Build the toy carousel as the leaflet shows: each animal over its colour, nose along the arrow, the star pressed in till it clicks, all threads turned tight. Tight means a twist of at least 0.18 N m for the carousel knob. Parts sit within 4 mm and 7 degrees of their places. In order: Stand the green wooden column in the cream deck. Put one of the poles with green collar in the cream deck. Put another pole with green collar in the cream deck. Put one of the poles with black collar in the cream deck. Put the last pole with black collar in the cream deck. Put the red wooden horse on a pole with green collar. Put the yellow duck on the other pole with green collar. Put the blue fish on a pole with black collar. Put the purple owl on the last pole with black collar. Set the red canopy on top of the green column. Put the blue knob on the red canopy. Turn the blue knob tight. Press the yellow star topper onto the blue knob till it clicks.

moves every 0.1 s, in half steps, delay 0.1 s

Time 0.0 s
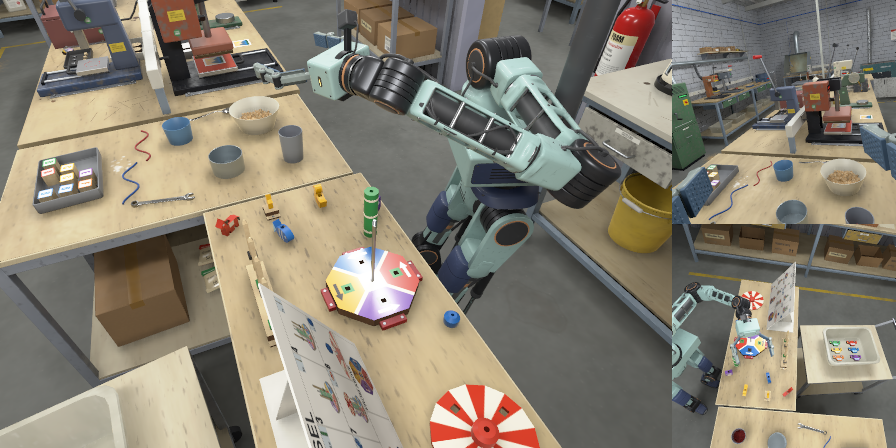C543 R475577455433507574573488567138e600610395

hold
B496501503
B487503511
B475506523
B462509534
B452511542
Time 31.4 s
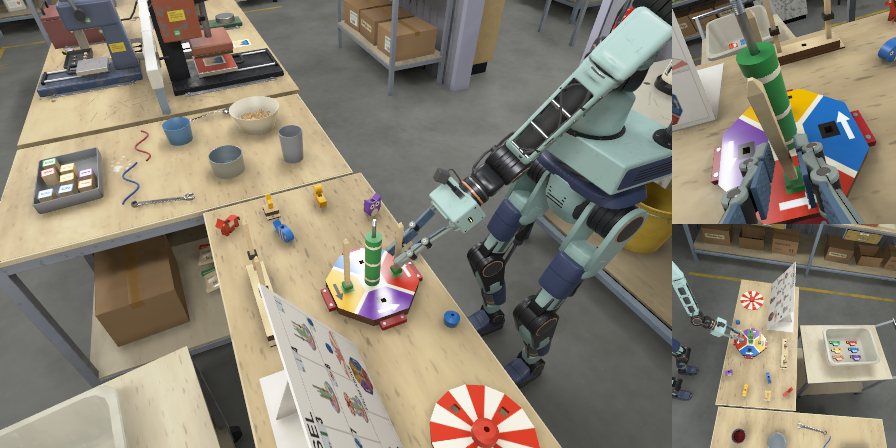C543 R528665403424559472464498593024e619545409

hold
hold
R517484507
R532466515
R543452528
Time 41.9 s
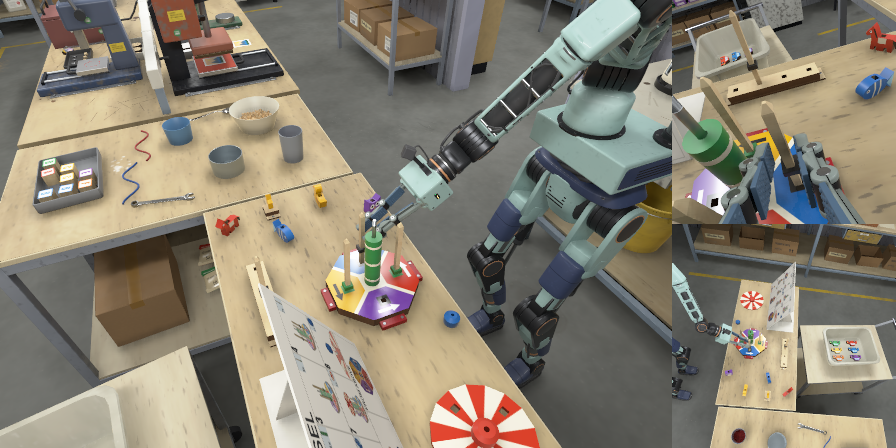C543 R514655413424559472465499594024e612543415

R513416503
R488406490500498500500
R463408480
R444418470500500500504
R428444460
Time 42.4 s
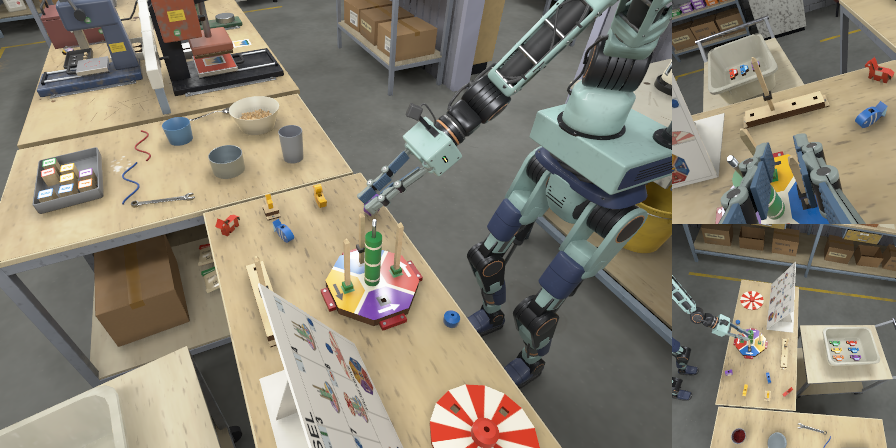C543 R512633411424559472464499593024e622525429

R415472451500500500505
R412504450
R412524450500500500503
R412538450
R416544453
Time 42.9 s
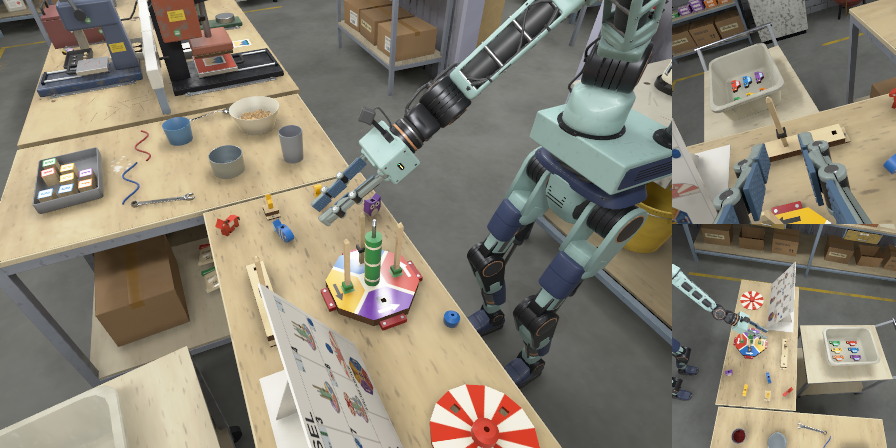C543 R486631397424559473465498594033e607534429

R421544455
R430538459498498501503
R445532467
R461524477
R477516485
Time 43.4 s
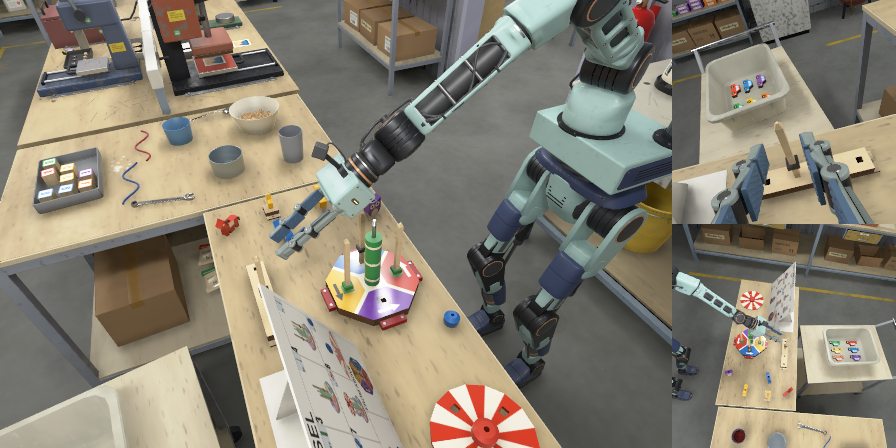C543 R470640388425559472464498593036e593546428

R486510489
hold
R497502499
hold
hold
hold
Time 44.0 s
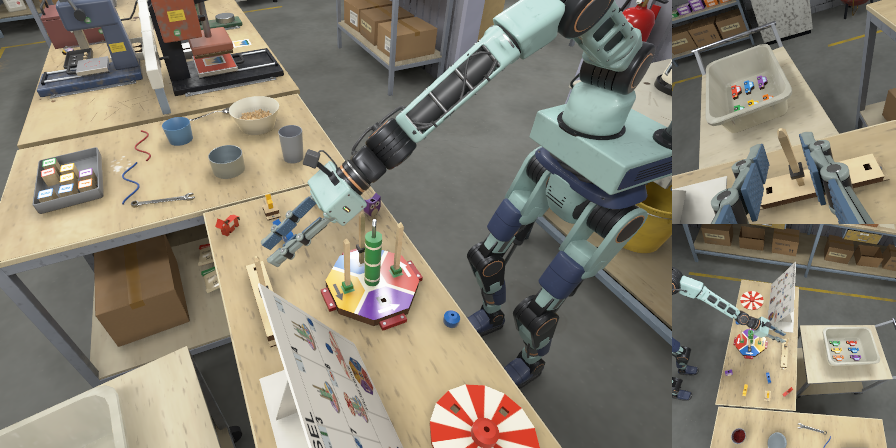C543 R467641386424559472464499593036e590550428

hold
R486514494
R470528488500502500500
R465536489
R468528489501500502464
R479518493
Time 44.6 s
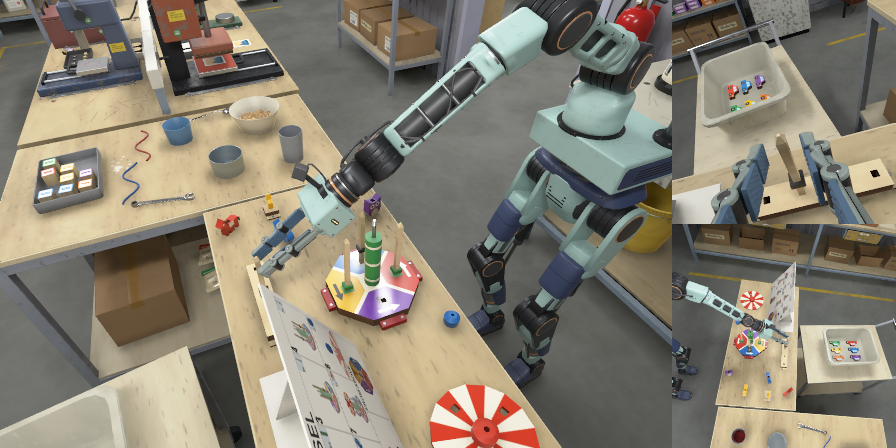C543 R461648384424559473465498594033e584559428

R486512494
hold
hold
hold
R500502500
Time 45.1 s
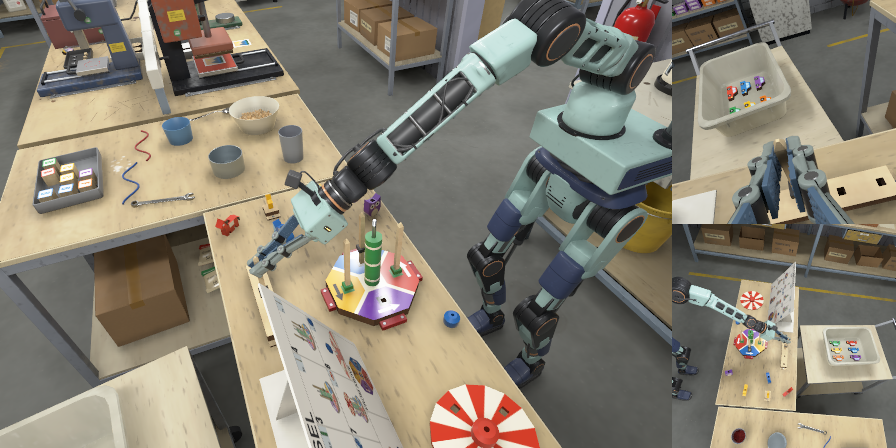C543 R459649383424559472464498593009e582561428

hold
R500504500
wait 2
R500484500
R502462499
R509444500
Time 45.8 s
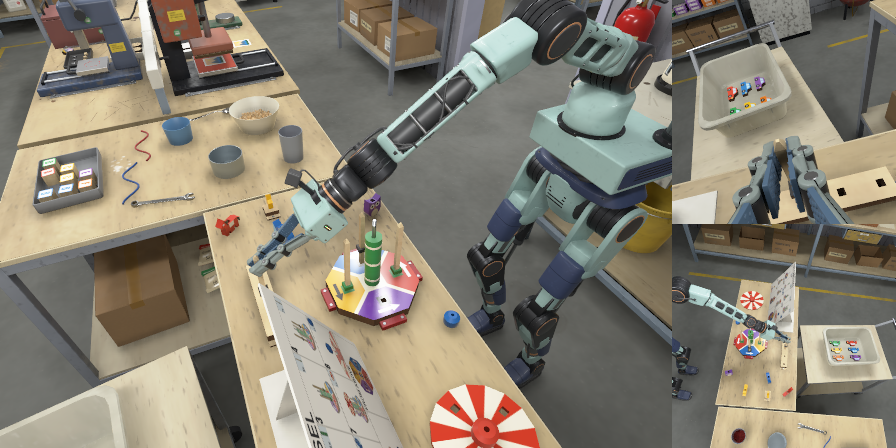C543 R459647383424559472464498593009e583561428

R523446502
R556468501
R589488500
R606496500e593454444
R608498501e591458454
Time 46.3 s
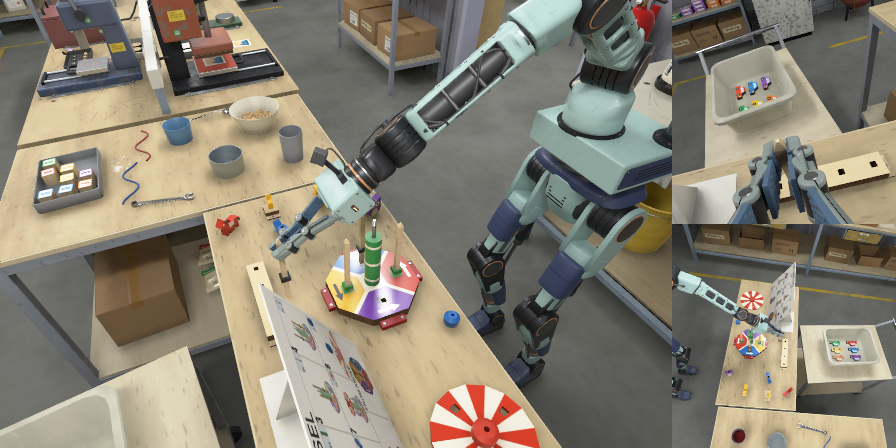C543 R477638383424558472464498593009e599546423

R607500504e592464460
R607498504e594470464
R606498502e592476469
R606498502e593478475
R600500503e587482481
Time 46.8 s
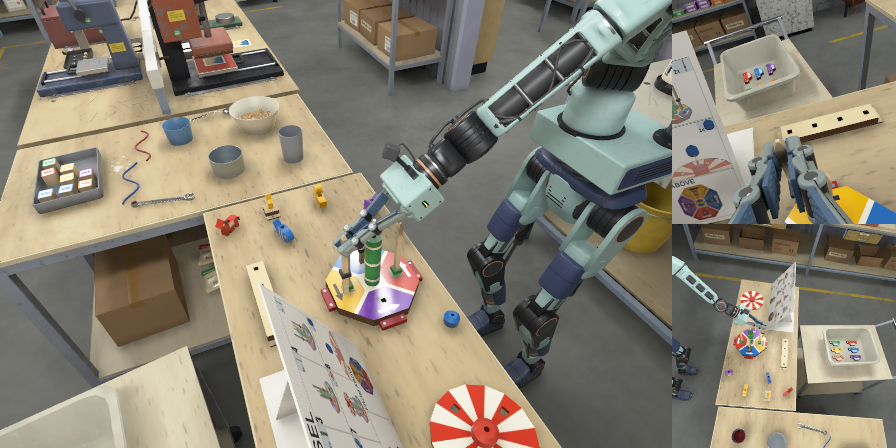C543 R503637384424558472464498593009e619539415

R590504501e580488484
R561516501e554504482
R531528500e525518478
R511528499499500498500e506518481
R503520501
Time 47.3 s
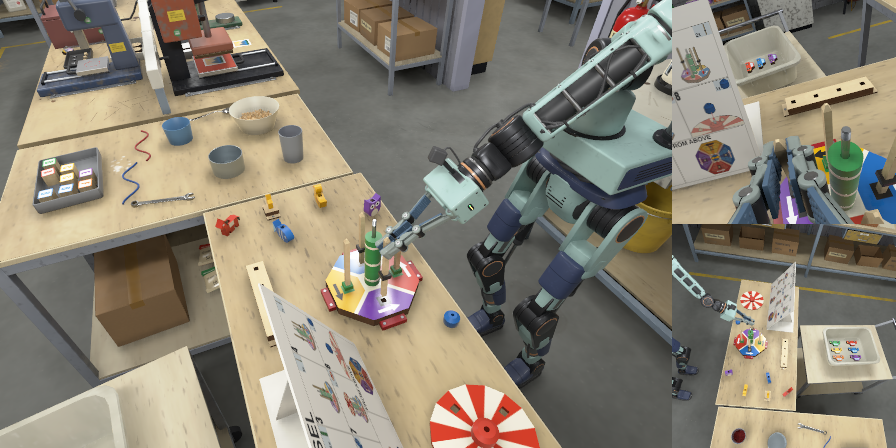C543 R520641385424558472464498593009e635538410

R502510499
hold
R500500500
hold
hold
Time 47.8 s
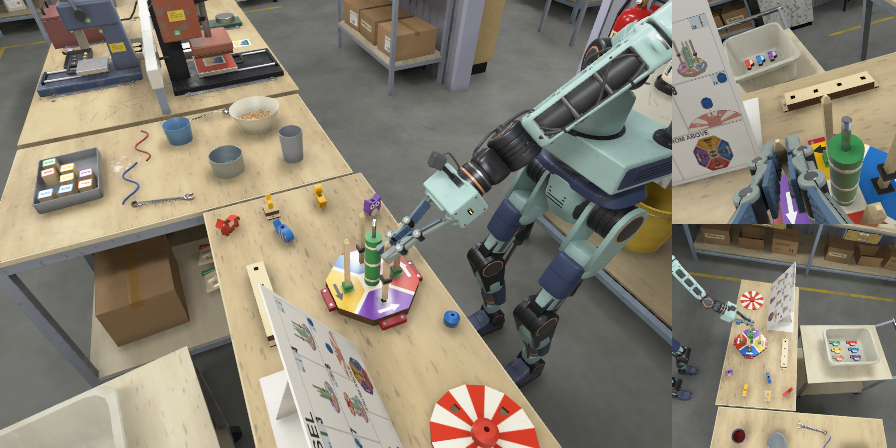C543 R520642385424559472464499593009e635539408

hold
hold
hold
R500498500
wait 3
R499504498501500502500
R499508498
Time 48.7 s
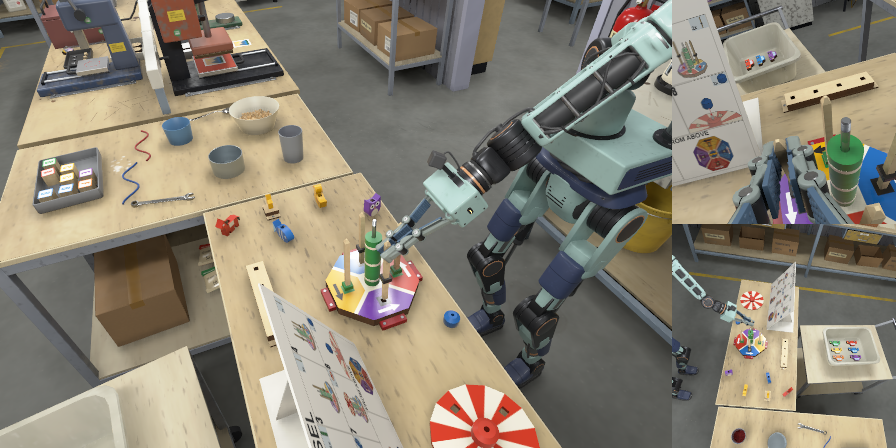C543 R520642385424559472464499593009e635540408

hold
R500504500
R500506500
R500510500
R500508500
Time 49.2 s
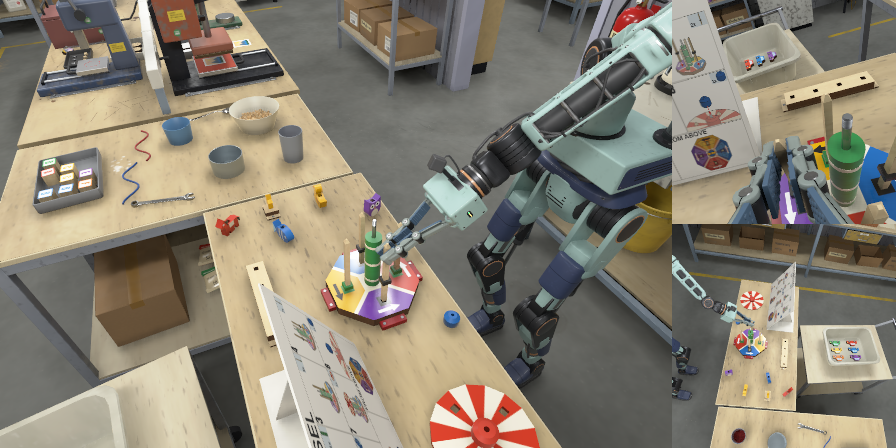C543 R520644384424558472464498593009e635541407

hold
hold
hold
hold
R500510500
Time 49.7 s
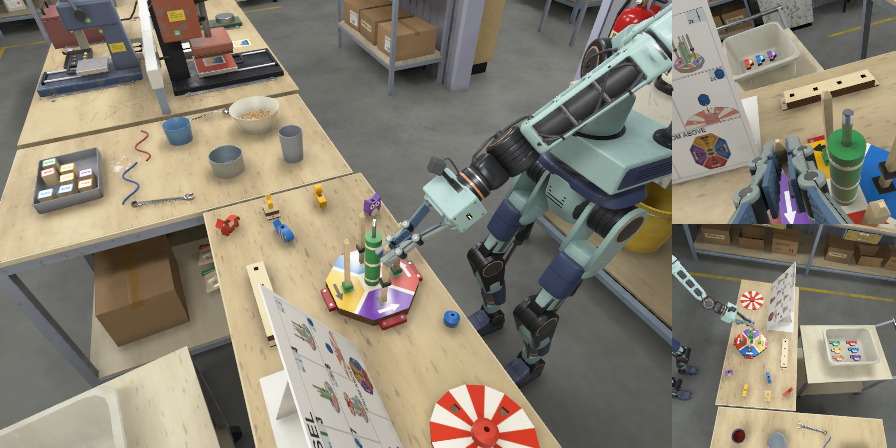C543 R520645384424558472464498593009e635542406

R500520500
R500520500
R500512500
R500506500
hold
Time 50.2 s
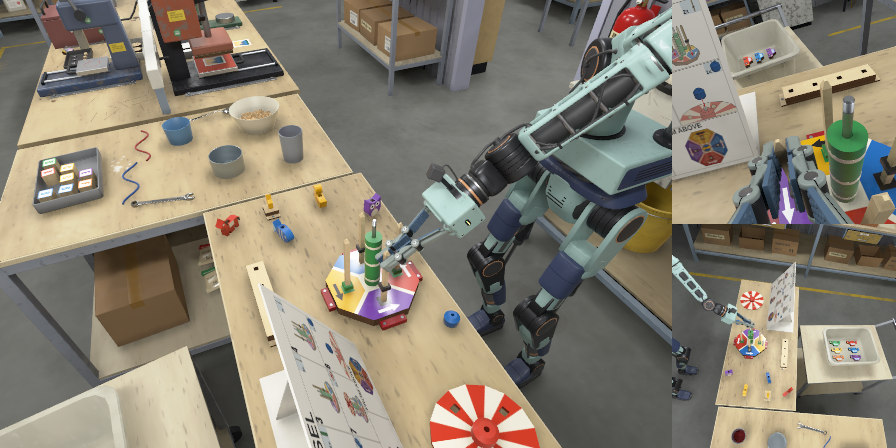C543 R520648384424558472464498593009e635545404

hold
hold
R500502500500500500515
hold
R500502500
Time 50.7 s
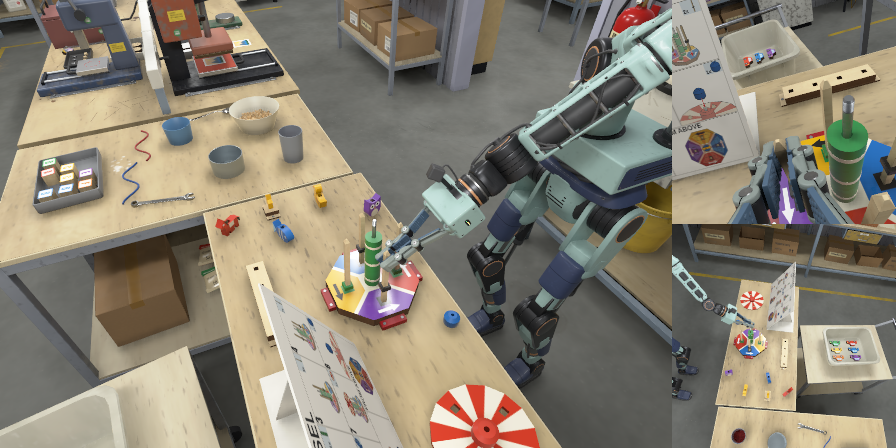C543 R520649384424558472464498593014e635545404

hold
hold
hold
R508492503
R524478508
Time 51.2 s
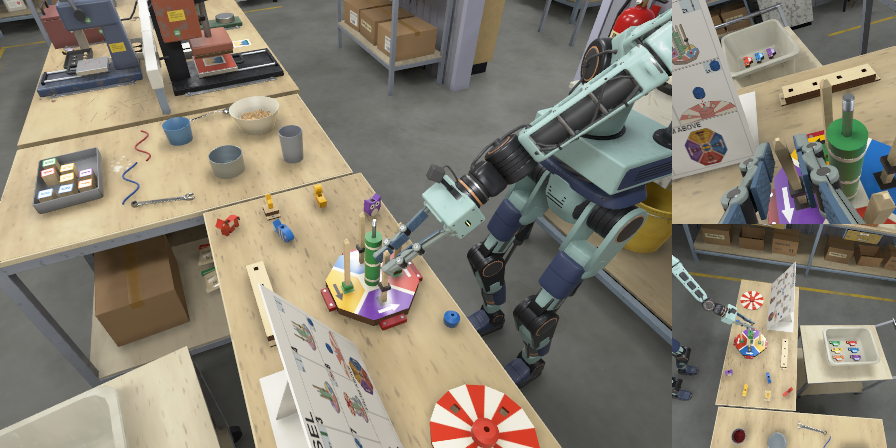C543 R520649384424558472464498593024e635545404

R539458514
R547444517
R547436517
R544432516
R536436513
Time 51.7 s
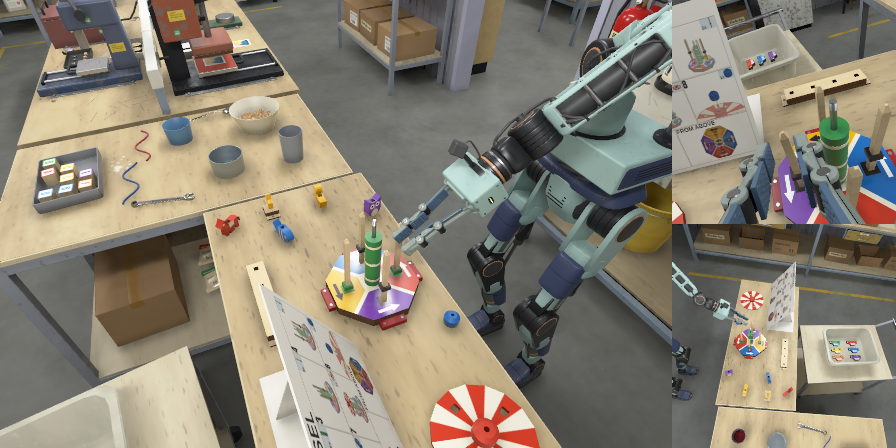C543 R531635388424558472464498593024e648531415

R525448510
R514466506
R509478504
R505488502
hold
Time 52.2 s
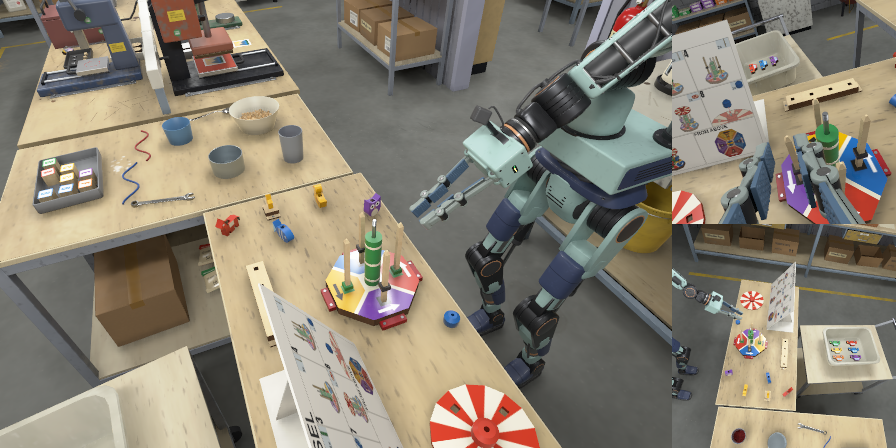C543 R536624391424558472464498593024e654525423

hold
hold
hold
B502498500
B507494500
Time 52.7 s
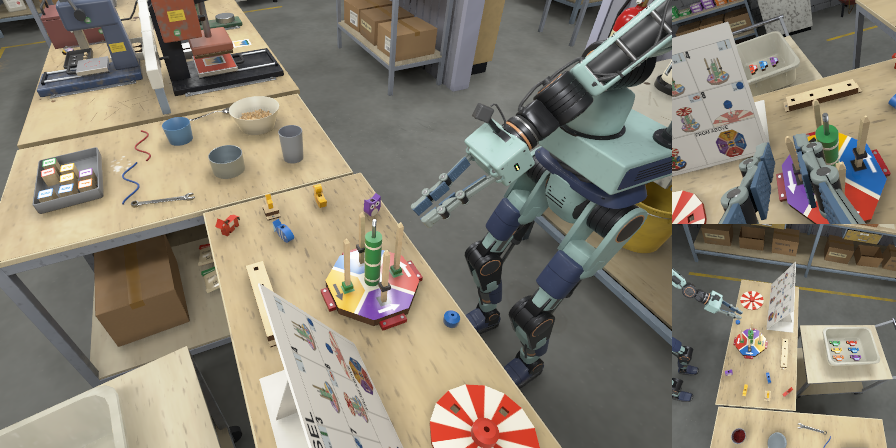C543 R536624391423558472465498594024e654525423

R498500501 B514487500
B521481501
B527475501
B532471501
B536468501
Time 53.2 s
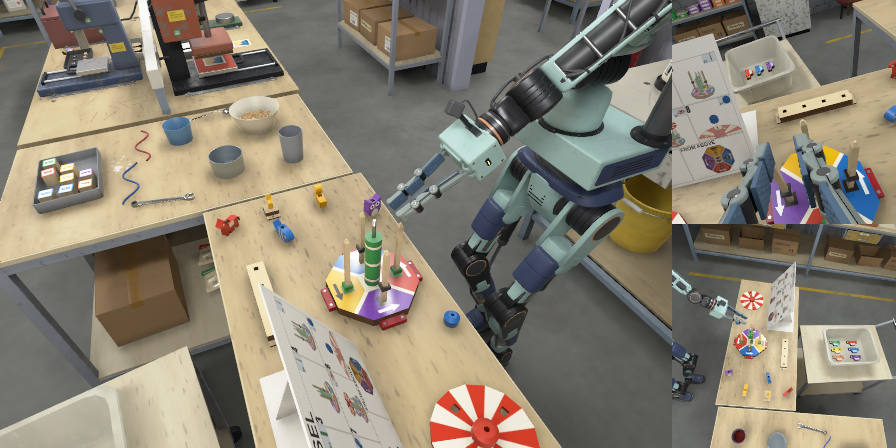C543 R524624395423558472464498593024e644525427

B538466501
B539465501
B537467501
B534469501
B529473501
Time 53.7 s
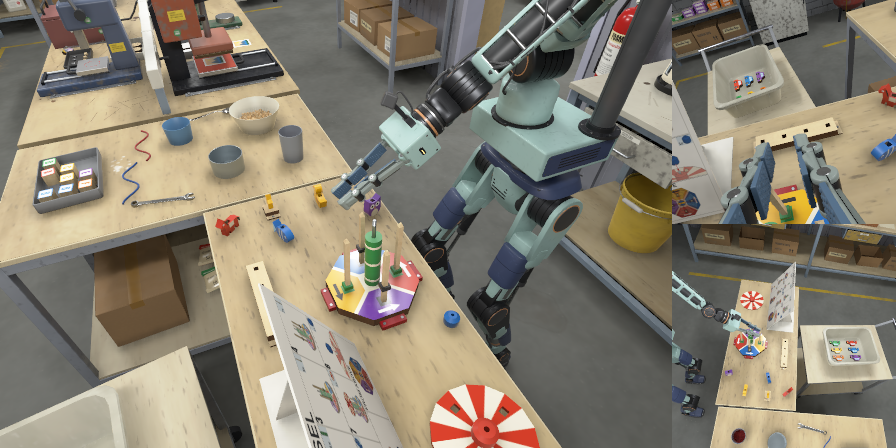C543 R498624405424558472464498593024e618525437

B525477501
B519483500
B512489500
hold
hold
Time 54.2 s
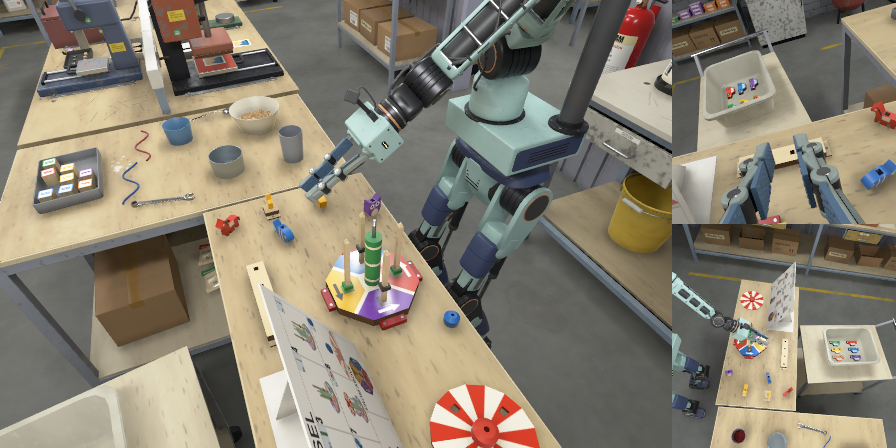C543 R485624410424558471464498593024e603525443

hold
hold
hold
hold
hold
R484512513500494500503
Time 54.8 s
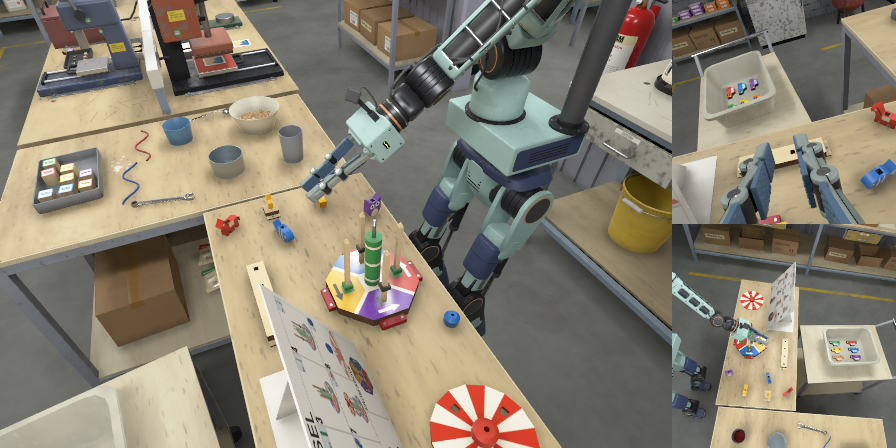C543 R485624410424558471464498593024e603525443

R463526525501488497505
R444540540503482496500e402498509
R433548549502476495503e383510508
R429554554502474495500e372520509
R426556558502474495500e369532512
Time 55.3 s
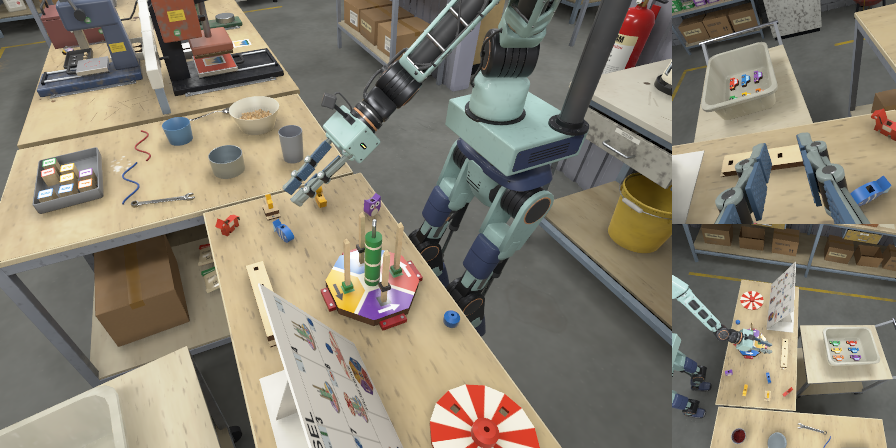C543 R472634419430561462450498587032e576527444

R426556558502472495503e374544512
R428556557503472496506e379556514
R424558558503474496500e384566518
R424558558504474496500
R426556558504474496503
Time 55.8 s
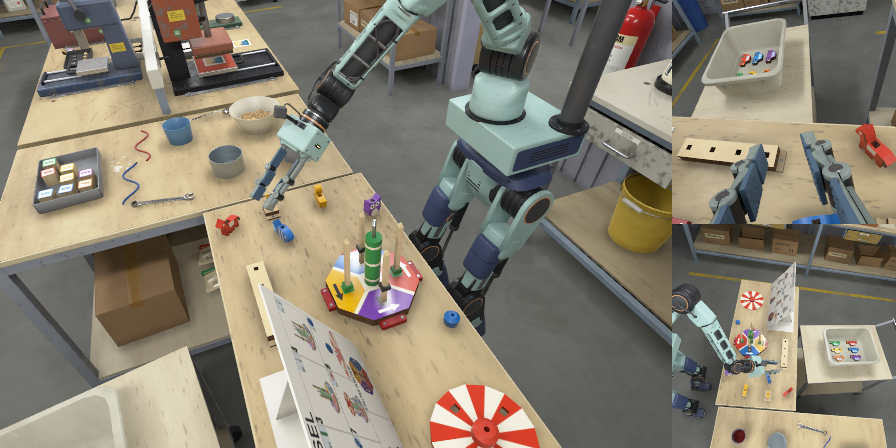C543 R454648433443564448432498573038e550539447

R426554558504474498505
R428554557504476498500
R434550551504478498500
R448538540504482498500
R463526530503488501500
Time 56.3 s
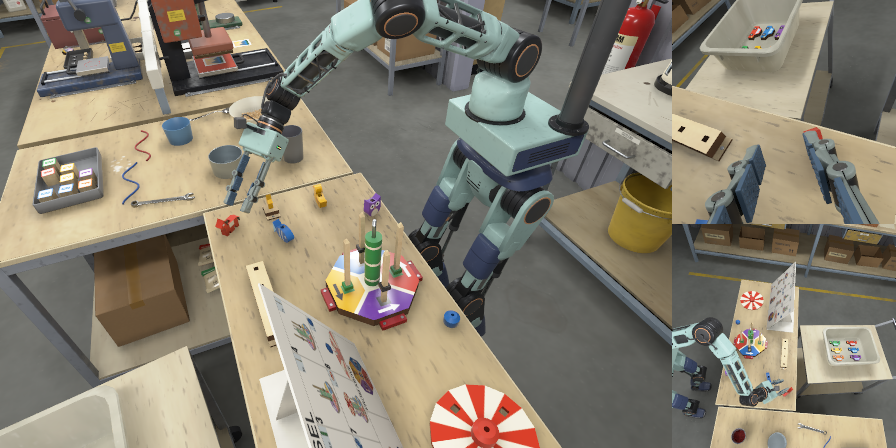C543 R435663448460568439416499554043e524561459

R476516519501494502500
R486510512501496502500
hold
hold
hold
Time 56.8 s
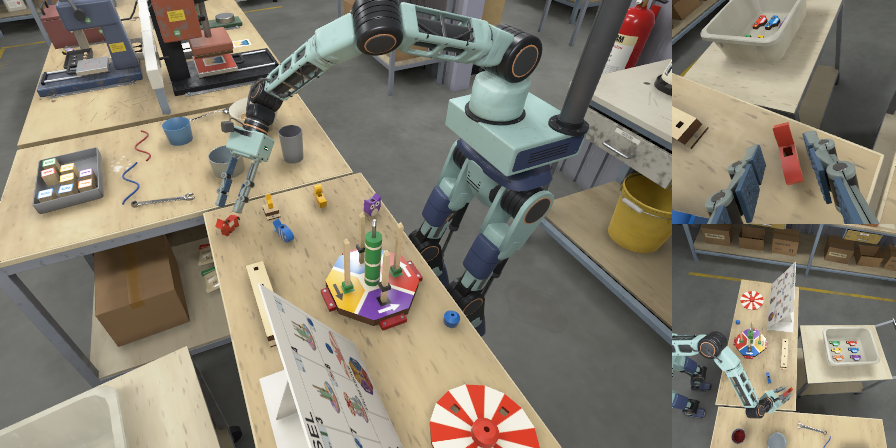C543 R429668452465569437412499548043e518569465

hold
hold
hold
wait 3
R497514495
R495530489
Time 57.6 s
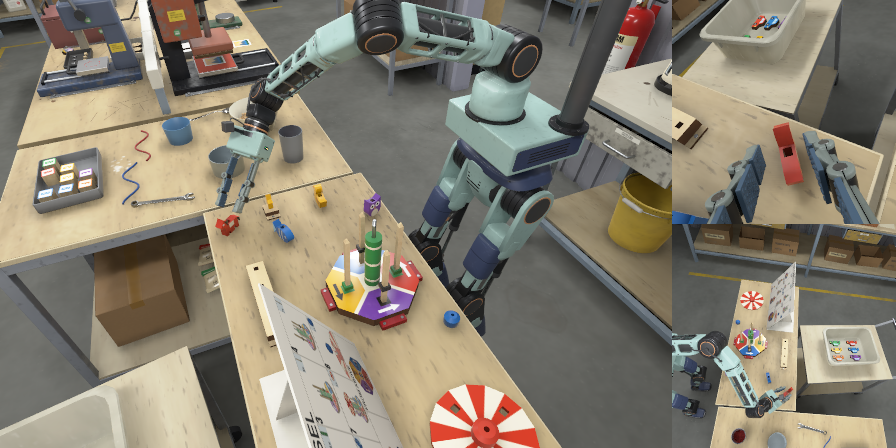C543 R429668452464569437412498548043e518568464

R493540486501500497500
R490540485
R493534486
R495526489500500500465
R496516493
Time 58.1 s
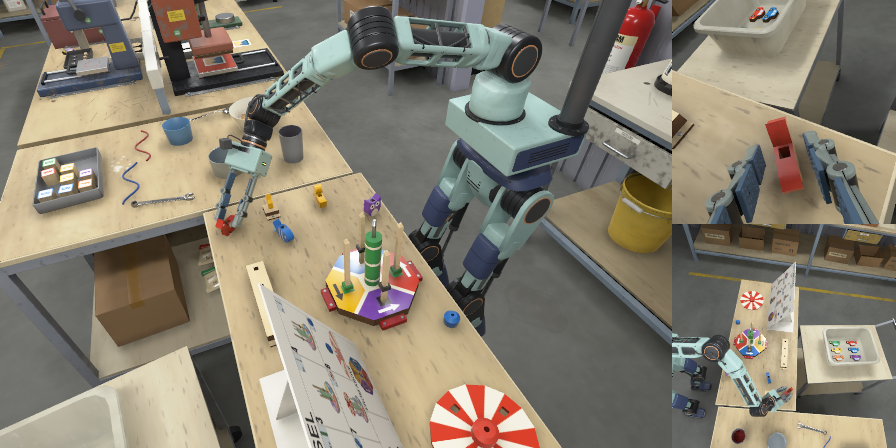C543 R427678448465570437412499548041e516577464

R496510496
R499506498
hold
hold
R502478499
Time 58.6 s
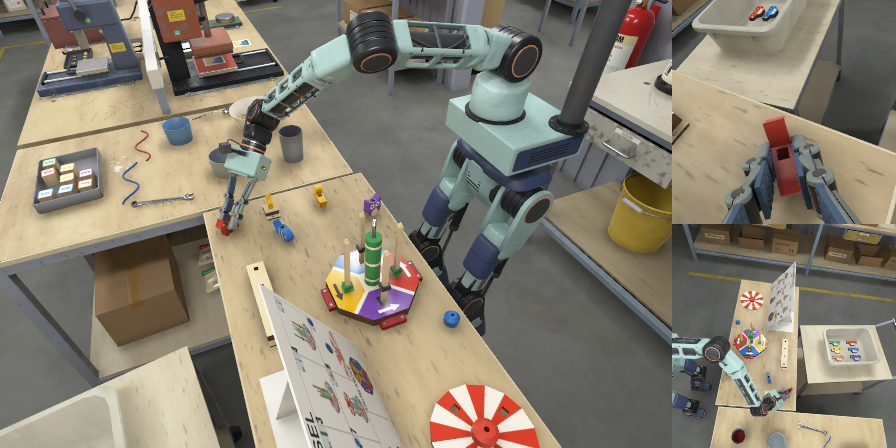C543 R426679448465570437412499548018e516578464

R505456497500504500500
R521440487500514500500e537438461
R539442480502524499500
R551450472502532499500
R555460472500536500500
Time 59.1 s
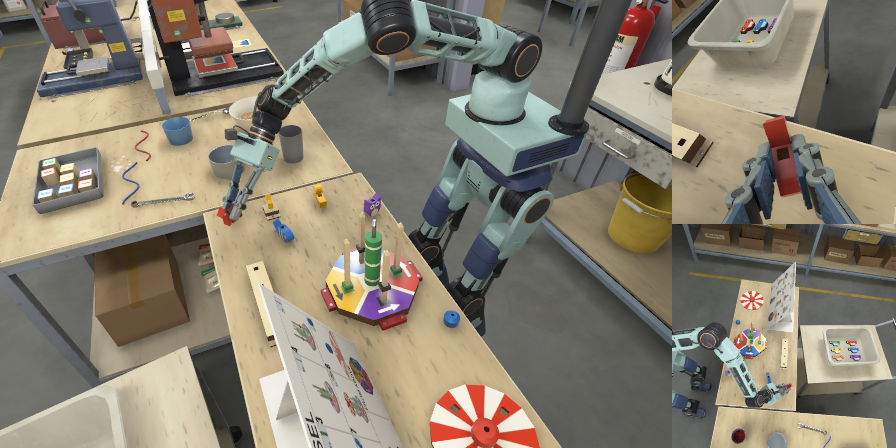C543 R432667445457570443419499559018e523566457

R558466473500538500500
R558468473501538497500
R557466471501538497500
R555466472500536500500
R556466474500536500500
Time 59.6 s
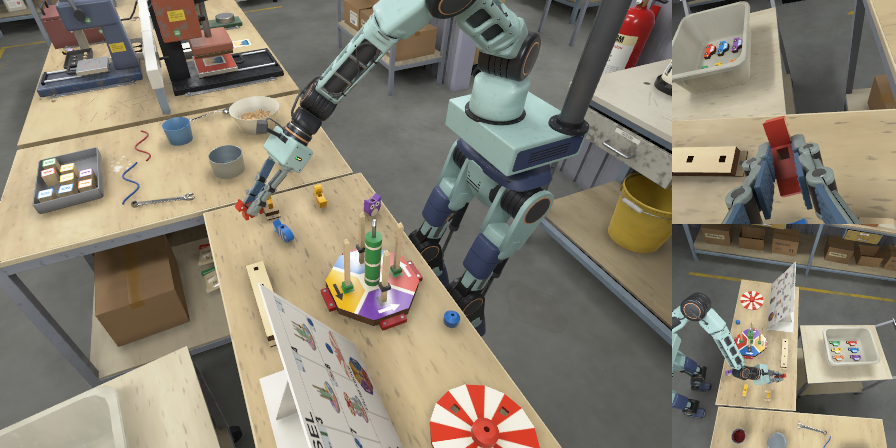C543 R447657438439570461445499584018e544546445

R558466473502538499500
R556466474502538499500
R557466471500538500500
R558466473500538500500
R556466474502538499500
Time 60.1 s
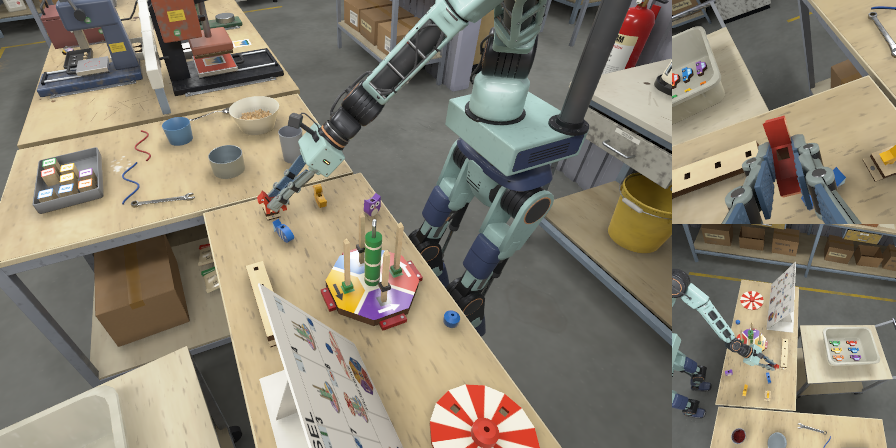C543 R465646430429569487481499598018e576535435

R557466471502538499500
R555466472500538500500
R555466472500538500500
R555466472500538500500
R555466472503538501500
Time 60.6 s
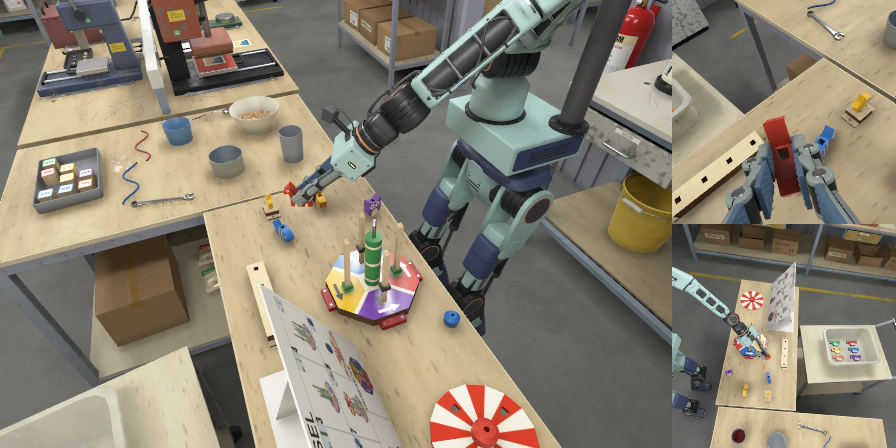C543 R479638423429570510513499599018e595535431

R557468471503538501500
R555472472503538501500
R554476473500538500500
R556480474500538500500
R556484474502538499500
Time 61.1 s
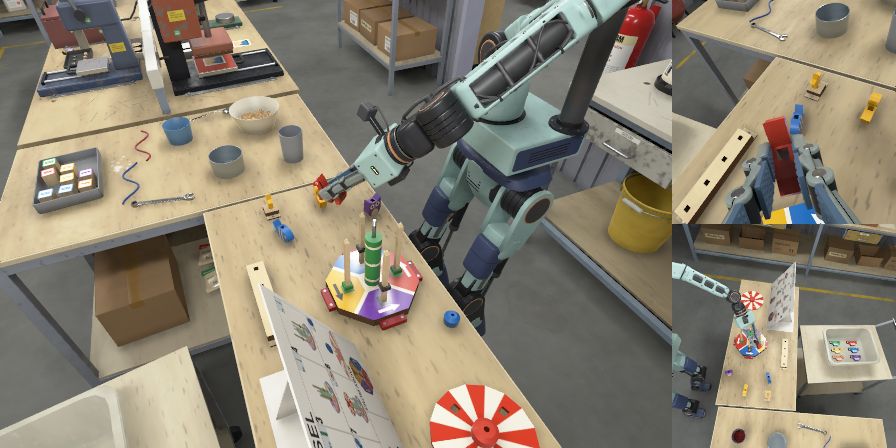C543 R497629415438570537551499586018e610541426

R555488472502536499500
R555490472502538499500
R554494475500538500500
R554498475500538500500
R556500474502538499500e488542472
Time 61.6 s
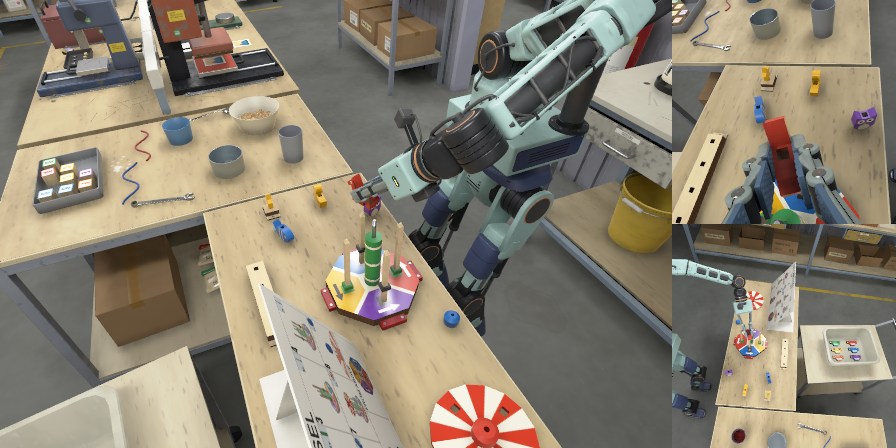C543 R513627408455570556577499563018e610549420

R554500475502538499500
R552502474502536499500
R546504477500532500500
R530518485500524500500
R517530494500514500500
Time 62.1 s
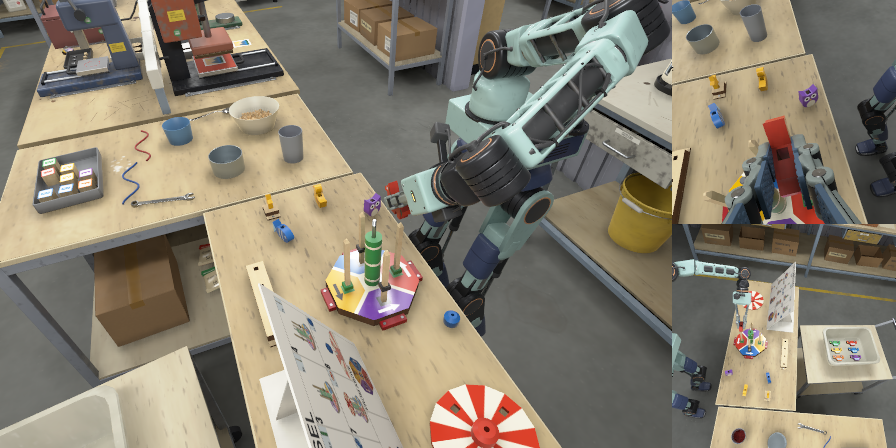C543 R527628401473569567593499538018e605559415

R505528497
R502520499499502498500
R498510501
hold
hold
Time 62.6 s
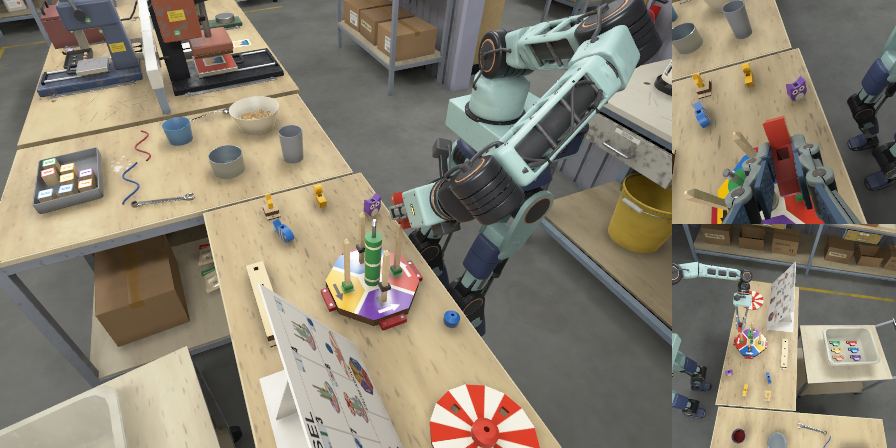C543 R528633401476569568594498535018e604561414

hold
hold
R499504498502498504500
R499510498503498505500
R502520499
R500530500e508520494
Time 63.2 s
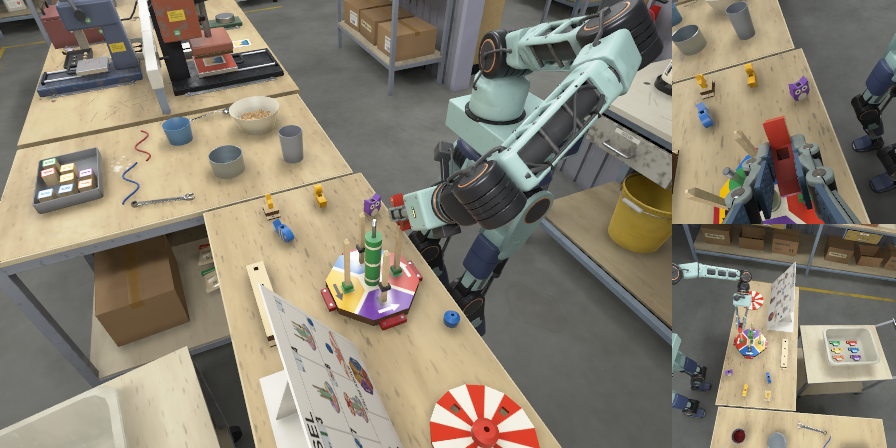C543 R528634401474568568593500536018e605562413

R500544500
R502552499
R500556500
R500558500498500501500
R500560500
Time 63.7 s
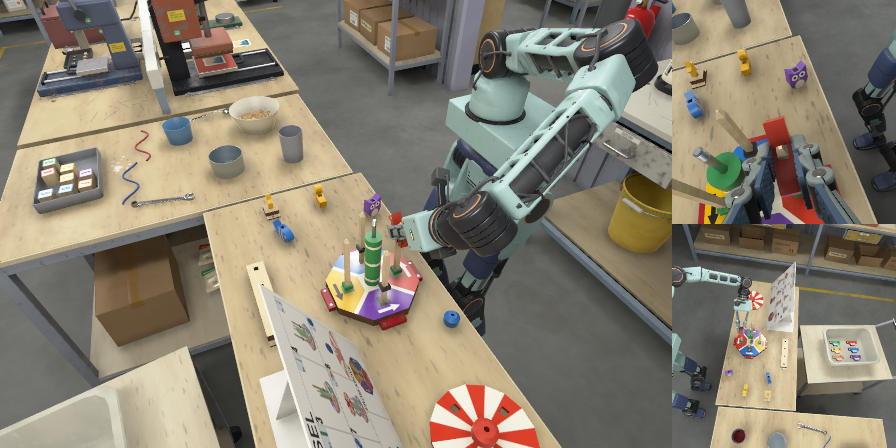C543 R528647401474568569593500536018e605568411

R500558500
R500556500e499536489
R500556500
R502548499
R502538499
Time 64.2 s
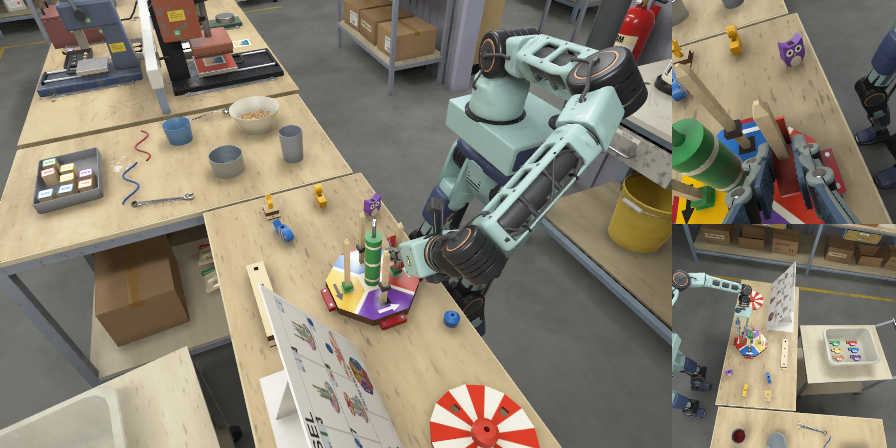C543 R528663401473568568593500536018e604577408

R500528500
R500520500
hold
hold
hold
R500500500500500500510
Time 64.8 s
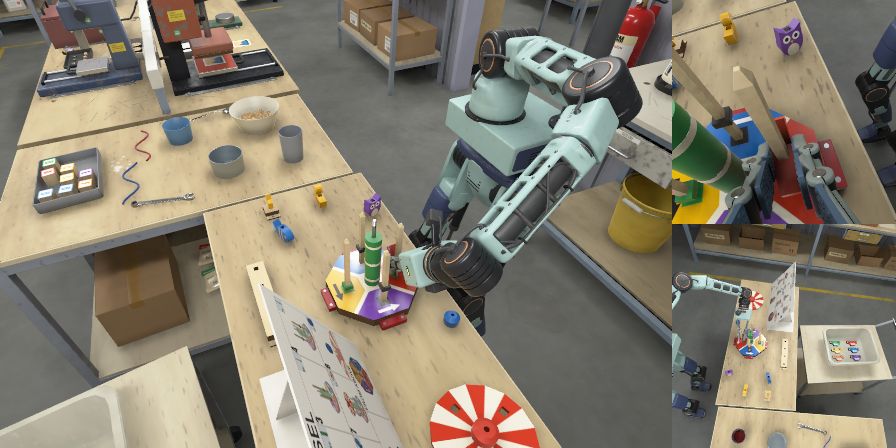C543 R528668401473568568593501536018e603581407

R500500500500500500509
hold
hold
hold
hold
R504484487
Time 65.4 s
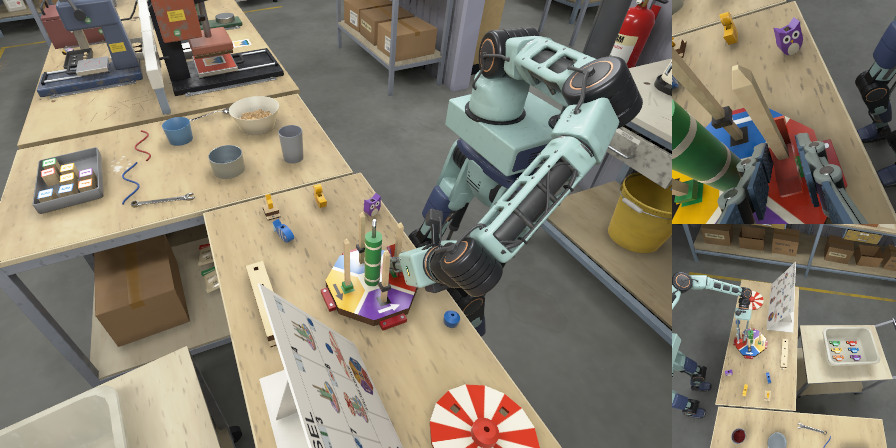C543 R528668401473568568593501536028e603581407

R512466474
R526452471
R543452483
R563468513e556468514
R575490547e578464521
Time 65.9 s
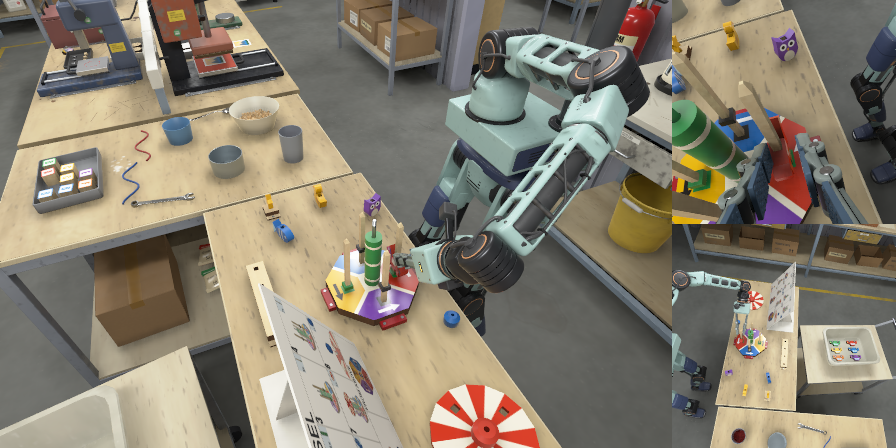C543 R533659396473568568593501536028e606576408

R572500571e578454530
R555500587499500498504e566450534
R529500597499502498500e548452532
R504500601499502498505e527458527
R479500600499502498500e507464519
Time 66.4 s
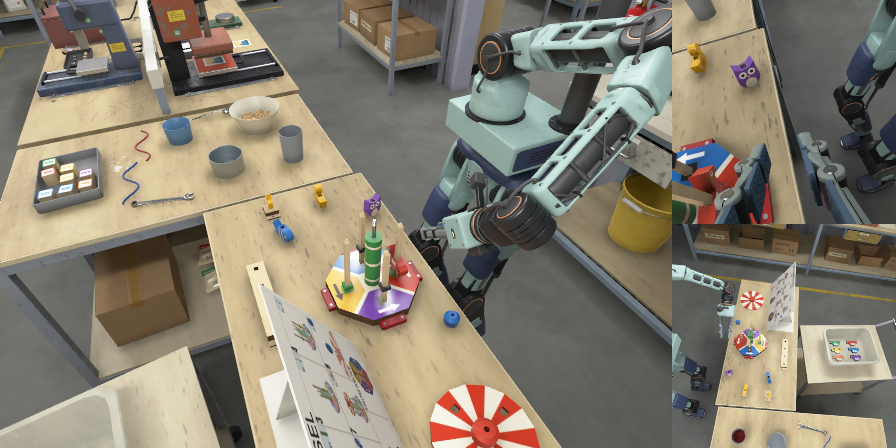C543 R549658415474569567593501536032e625564416

R463500595496502497503e490470512
R450500592
R444500589497502499503
R440500586497502499500
R437502583497500499500e453486495
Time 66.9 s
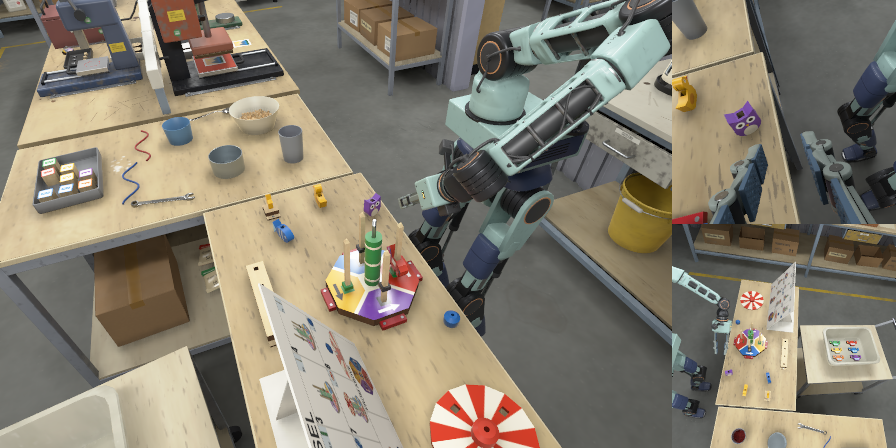C543 R539658441476572565594500534041e621555420

R430504578497500499500e444494490
R422508568497500499504e428502487
R413512555497500499500e417508486
R409514542e411514489
R402516527498500501500e408522491
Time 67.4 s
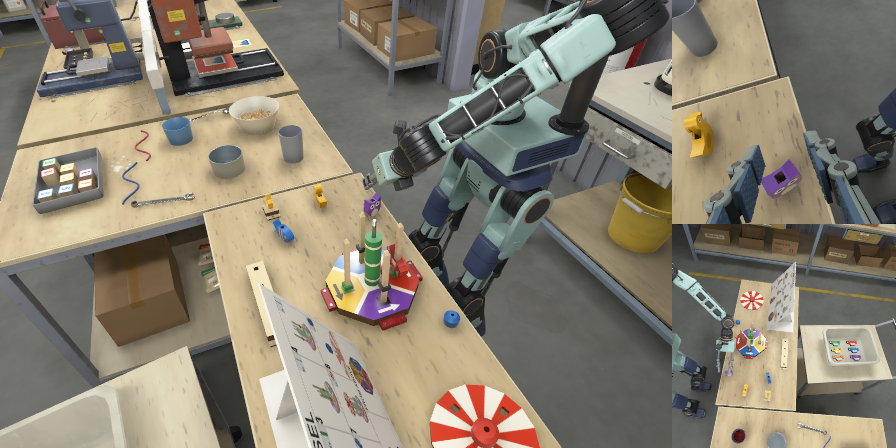C543 R519660461478574564594499533044e603554417

R399520517496500500500e409528492
R404520506e415530496
R416520498498500501500
R435516495
R453510495
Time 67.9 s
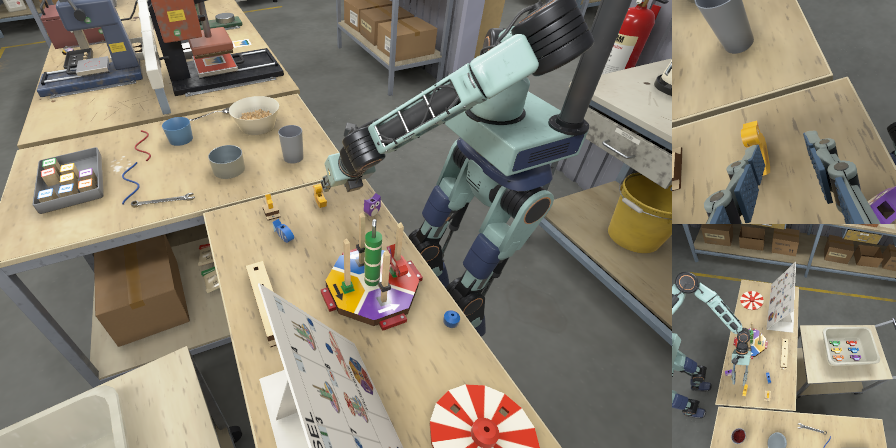C543 R491666465480575563595499533044e576562416

R470506495
R483504497
R493502499498500501500
hold
R500500500
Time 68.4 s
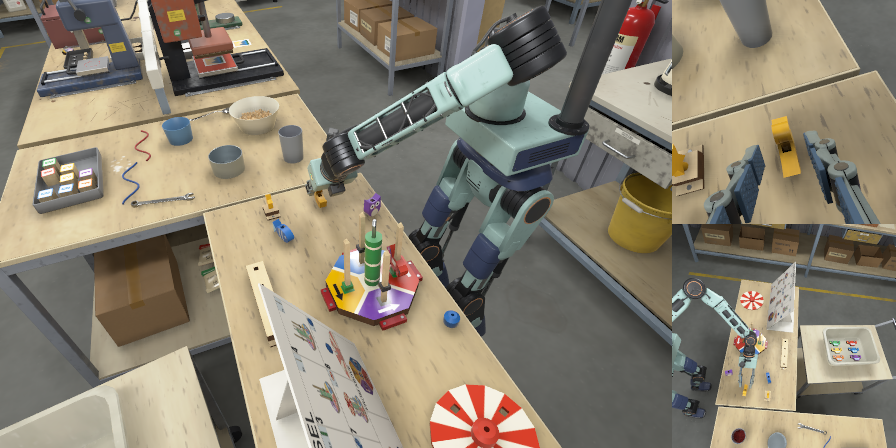C543 R485667465479576562595499533044e572564416

hold
hold
R497520508
R493538517
R492546520501498502500
R494540519501498502463e487532493
